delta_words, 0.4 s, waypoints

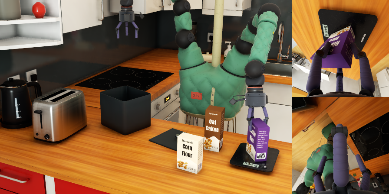R -105 373 2147, 0 100 0, -90 0 44, 102. L 456 635 1473, 3 95 -30, -11 31 95, 59. Camera 770, 0 32 95, 100 0 0

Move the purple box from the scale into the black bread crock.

L up 12 close 6
